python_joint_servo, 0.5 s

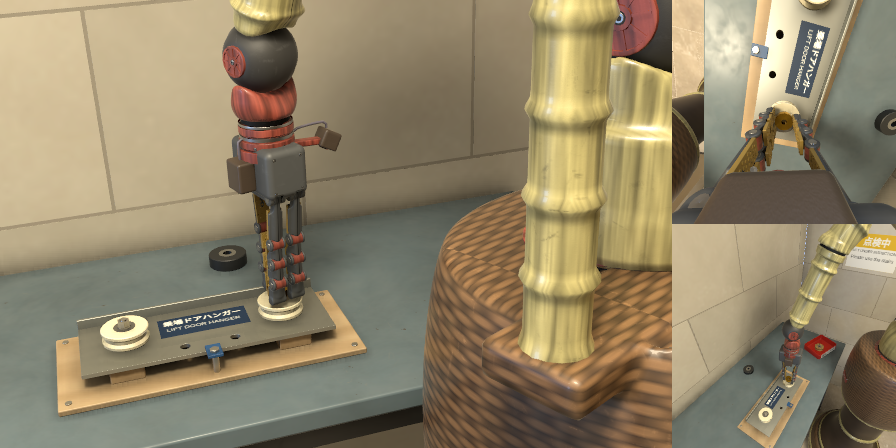R joints -7 14 45 102 0 18 -75, 475 58 79, 1 0 -100, 99 -14 1, 27. Torso joints 362. Camera -308 605 557, 71 -58 -39, -65 -76 -5
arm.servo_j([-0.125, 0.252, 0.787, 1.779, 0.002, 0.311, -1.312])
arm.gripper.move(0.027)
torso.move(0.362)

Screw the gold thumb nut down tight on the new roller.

arm.servo_j([-0.120, 0.250, 0.790, 1.776, 0.010, 0.318, -0.181])
arm.gripper.move(0.000)
